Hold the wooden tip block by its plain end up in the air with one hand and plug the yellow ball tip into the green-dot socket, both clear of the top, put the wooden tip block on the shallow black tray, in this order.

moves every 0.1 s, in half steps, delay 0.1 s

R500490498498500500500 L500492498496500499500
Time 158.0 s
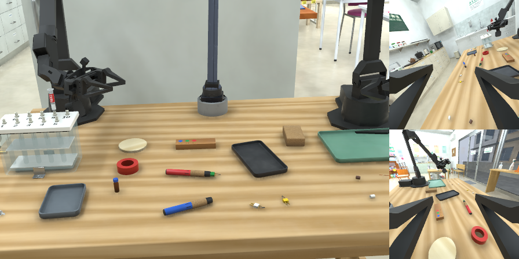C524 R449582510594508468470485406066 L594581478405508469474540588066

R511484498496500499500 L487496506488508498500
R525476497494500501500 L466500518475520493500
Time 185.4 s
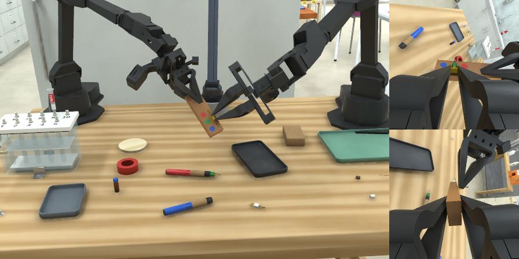C524 R500585478551567446516431429015 L507591472419558496449433553010

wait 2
L507486485498496502512
hold
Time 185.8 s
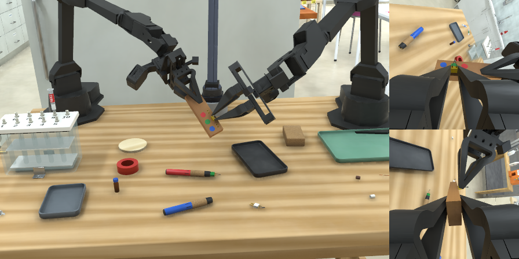C524 R500585478551567446516431429015 L507592472419558495449433553012

hold
hold
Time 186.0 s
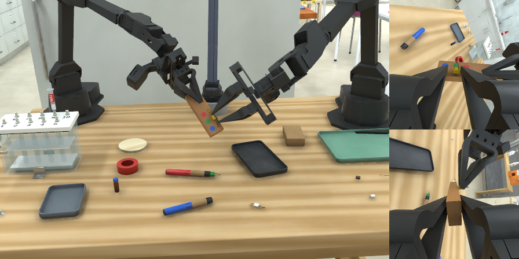C524 R500585478551567446516431429015 L508592471419558495448433553022

R504452503 L503480496
L520464502495500503500
L537444509491506502505
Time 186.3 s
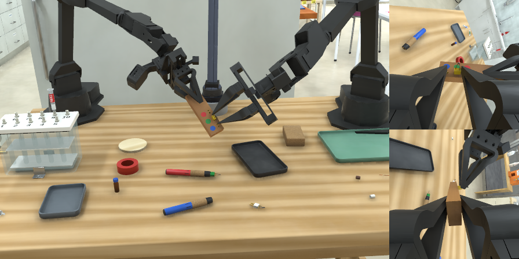C524 R500585478551567446516431429015 L508592471419558495448433553022

L551424518475524493500
R500452500491498494500 L553408523456544483514
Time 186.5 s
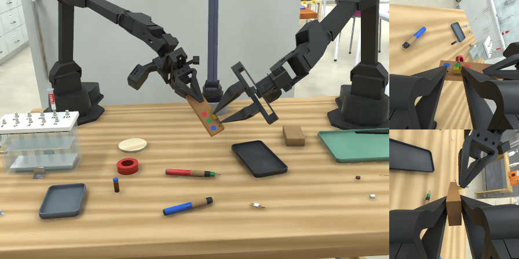C524 R500584478551567446517431430015 L510590473420559496449434555027

R499452504486486497500 L540410534442560474500
R500450510477470502500 L525414540435568469518
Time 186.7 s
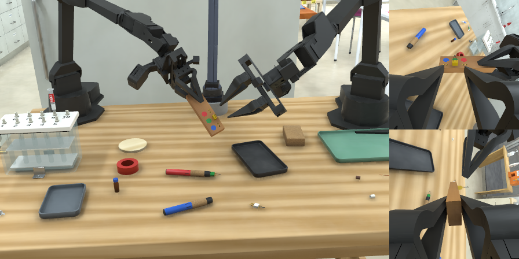C524 R500584478551567446517431430015 L515586474423564499453444568040

R506448520466448508500 L516422542433572466500
R513446529457434510500 L514426544431574466506
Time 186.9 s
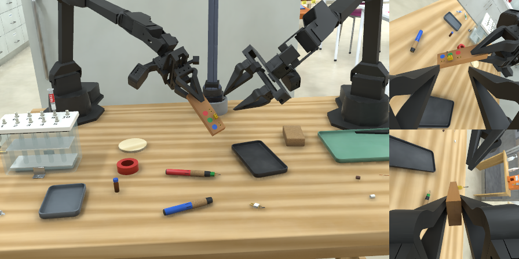C524 R501584479555566449528428437015 L517582477431572502463461584054

R521448537453424511500 L514428542431574466500
R525448540453424511500 L517430538433570466500
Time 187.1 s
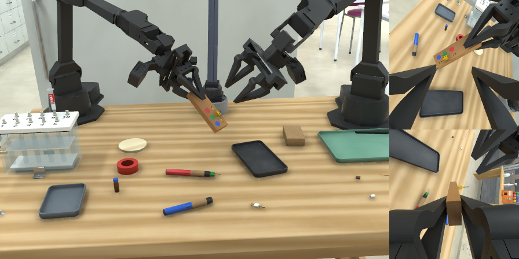C524 R502583482561564454545424454015 L518580481440580503480481596056

R523452537460430508500 L514442531439562470500
R518454532466442506500 L509456526450552474500
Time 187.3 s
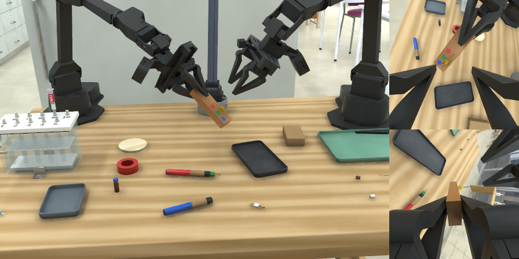C524 R504583485567562461558422477015 L520577484449586500499499600056

R514458521475458501500 L501476516463538482500
R512458511482472498500 L494492509476526489500
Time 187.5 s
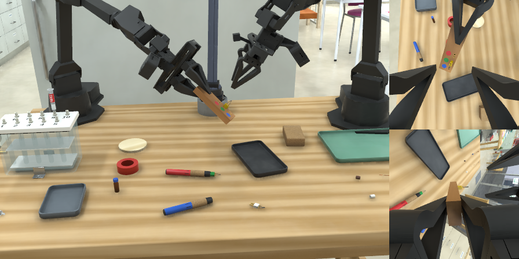C524 R506583488571562468564424494015 L520576486457590496514511598056

R510460502 L491496502485514495500
R506466499493492496500
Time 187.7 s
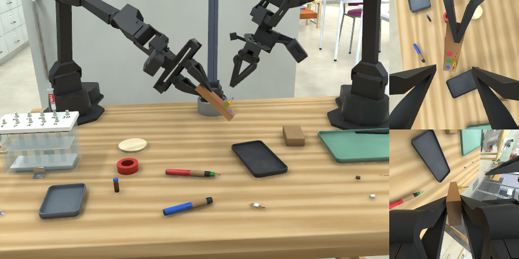C524 R506581489573562471565424502015 L520577487460591494522516596056

hold
L495486497495502503500
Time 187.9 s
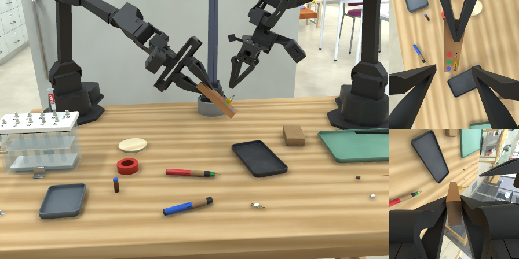C524 R507581490574562472565424504015 L520578487461592493523517596056

hold
hold
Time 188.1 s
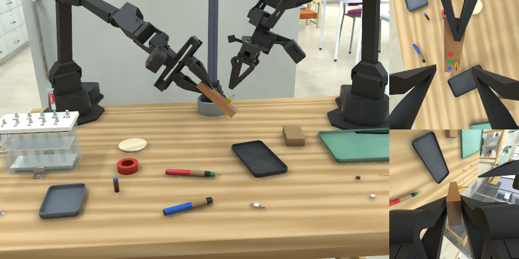C524 R507581490574562472565424504015 L520578487461592493523517596056

L485500495497504505500
L475516493496506507500
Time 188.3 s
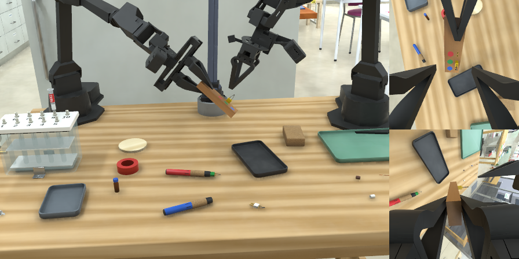C524 R507581490574562472565424504015 L520578487461592493524517596056

L469532494
L468542498
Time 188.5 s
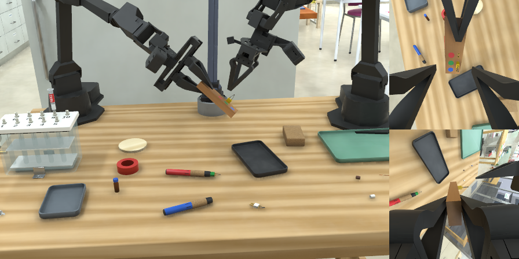C524 R507581490574562472565424504015 L518580486460591493525518595056

L473538503499502504500
L479526504
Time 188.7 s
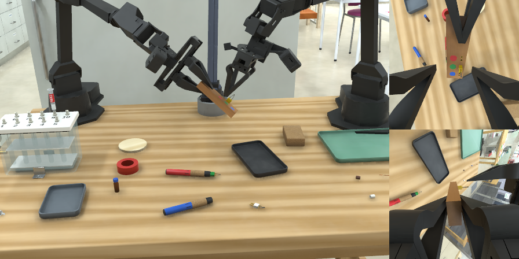C524 R507581490574562472565424504015 L516584485459591493525518595056

L485512503
hold
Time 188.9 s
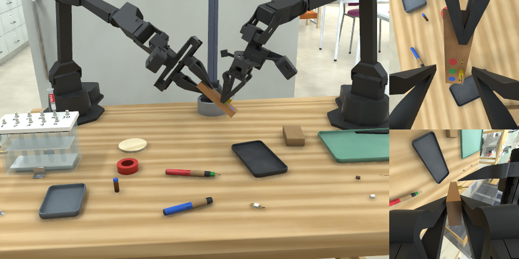C524 R507581490574562472565424504015 L515587486459591493526518595056

hold
L495492503498502502496
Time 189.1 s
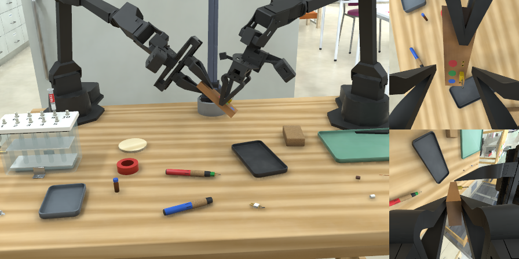C524 R507581490574562472565424504015 L514588486459591493526519595056

L495492503
L495492503498502502460
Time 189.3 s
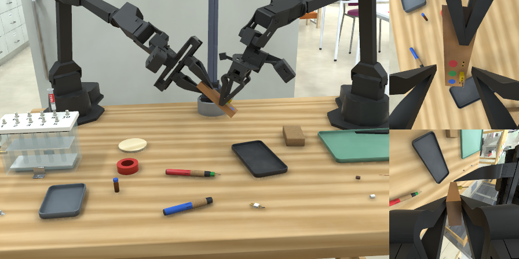C524 R507581490574562472565424504015 L514588486459591493526519595052

L495492503500502502460
L496492501500502502460
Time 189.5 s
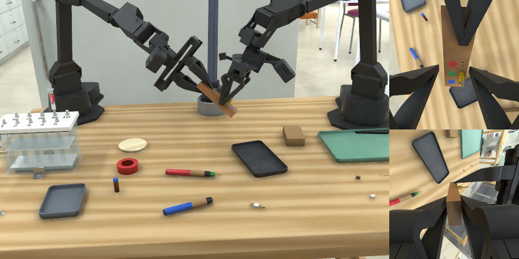C524 R507581490574562472565424504015 L514588486459591493526519595039

L496492499500500502466
hold
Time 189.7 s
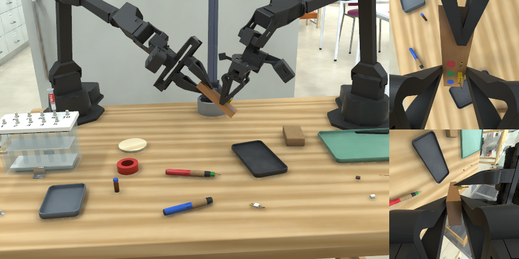C524 R507581489574562472565424504015 L514588486459591494526518595033

hold
R503474495495500495522
hold
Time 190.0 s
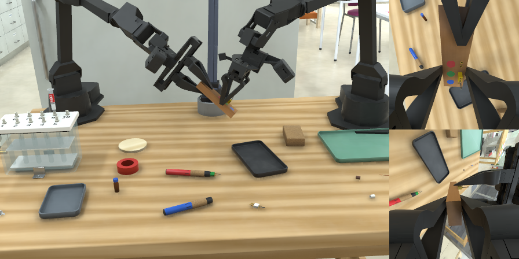C524 R507581489574562472565424504018 L514588486459591494526518595033

hold
L496486499497500504500
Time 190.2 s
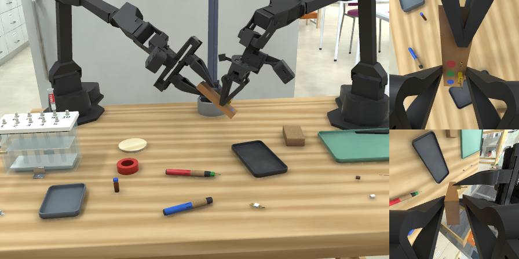C524 R507581490574562472565424504036 L514589486460591494526518595033

hold
R503476495
R495468497
R481454502
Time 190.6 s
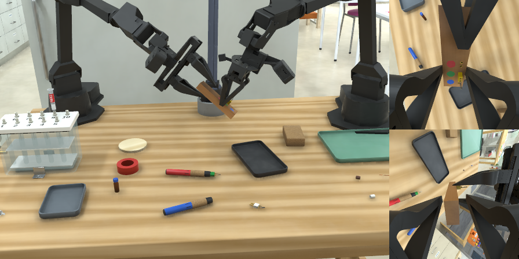C524 R507581489574562472565424504037 L514589486460591494526518595033

R464440507493500496500 L509486506494508499500
R448426514 L530486514487522491500
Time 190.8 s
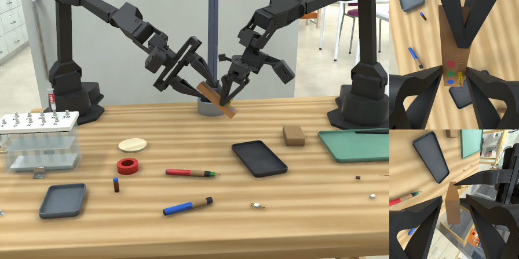C524 R505580490574562473565424504037 L514589486460591494527518595033

R441418519493502495500 L560500524480540480500
R440420523 L591518532472558466500
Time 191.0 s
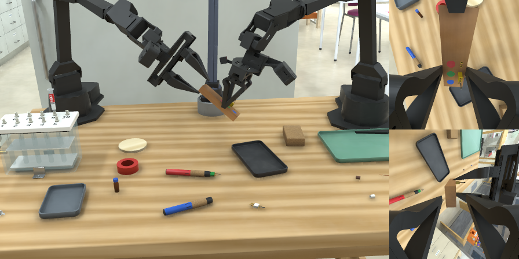C524 R501576491574562472565424505037 L518591487465594494537520591033

R445428522 L602536530468570457500
R453436521 L598550521465576448500
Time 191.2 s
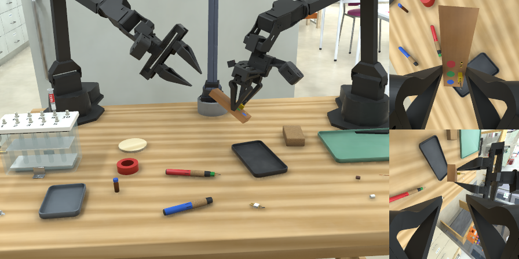C524 R496572493574561472565424504037 L526596490476597492557521580033

R462446517 L576554505466578446500
R473452515 L553556490464580446500
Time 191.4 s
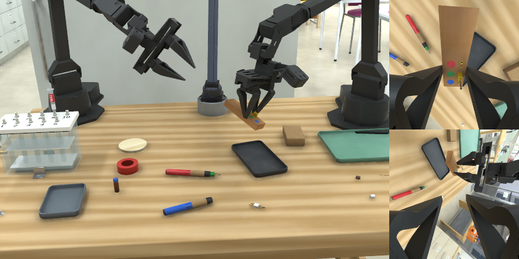C524 R493570494574561471565424504037 L534602491489599487576516563033

R480458510 L533560480467572451500
L518572479473558460500
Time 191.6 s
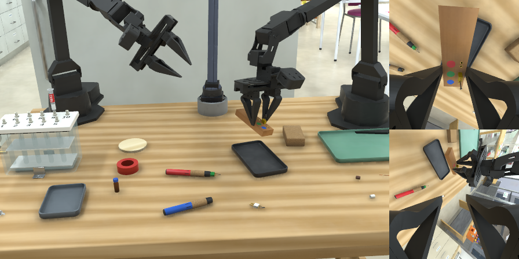C524 R492569495574561471565424504037 L537607490500598479590509543033

L508564481481540474500
L503548486489524486500
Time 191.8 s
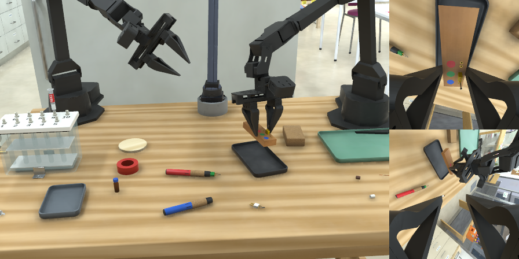C524 R492568495574561471565424504037 L538613488507596473595502531033

L500530492
L496514497
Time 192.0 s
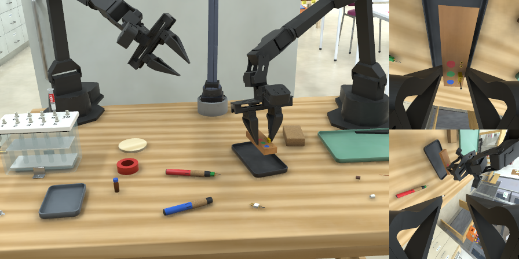C524 R492568495574561472565424504037 L539617487508595471596500527033

hold
hold
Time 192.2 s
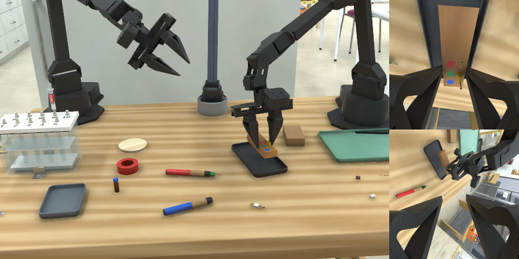C524 R492568495574561472565424504037 L539618487509595471597499526033

hold
hold
L490516498
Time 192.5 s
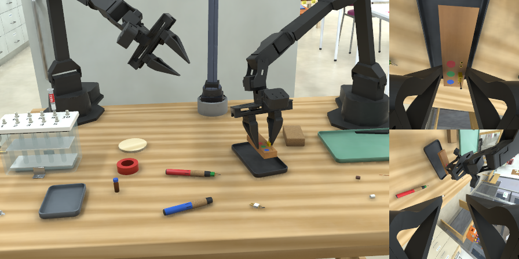C524 R492568495574561472565424504037 L539618487509595471597499526033

L484536497
L484544497
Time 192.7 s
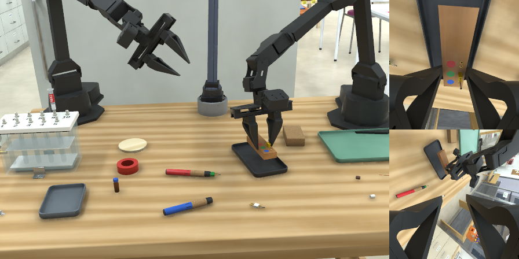C524 R492568495574561472565424504037 L538620487509595471596499526033

L488536500
L492522498
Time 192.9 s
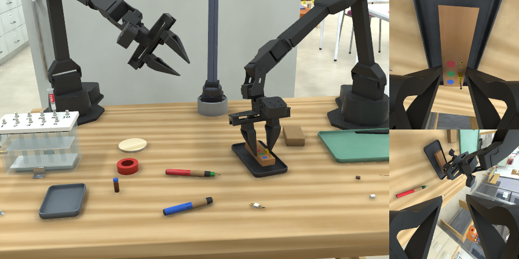C524 R492568495574561472565424504037 L537624487509595471596499526033

L494512499
hold
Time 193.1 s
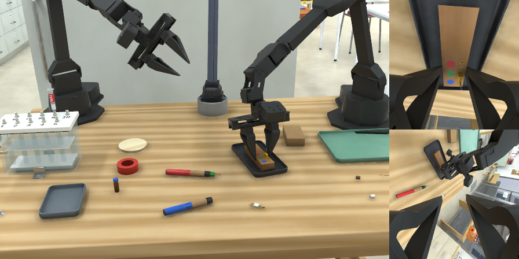C524 R492568495574561472565424504037 L537626487508595471597499526033

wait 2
L498500502500502502515
hold
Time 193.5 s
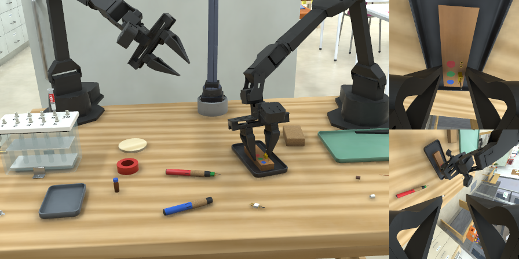C524 R491568495574561472565424504037 L537626487508595470597500526033

hold
hold
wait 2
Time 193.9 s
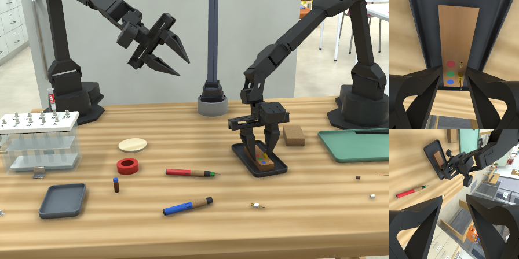C524 R491568495574561472565424504037 L537626487508595471597500526039

hold
hold
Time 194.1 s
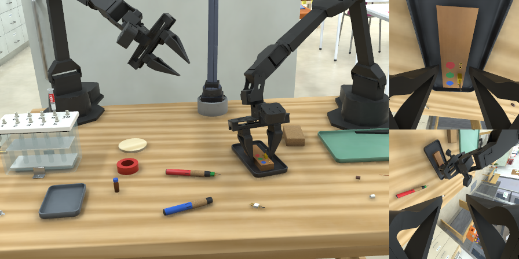C524 R491568495574561472565424504037 L537626487508595471597500525048

L493476503497500504510
L489444506497500505500
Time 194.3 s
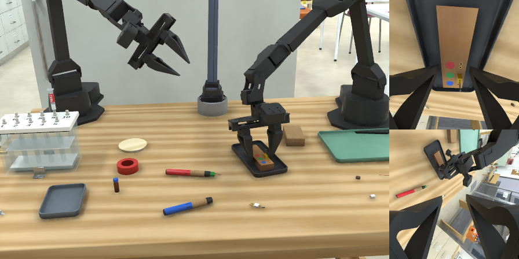C524 R491568495574561472565424504037 L537626487508595471597500525053

L486404511496498507500
L480362517
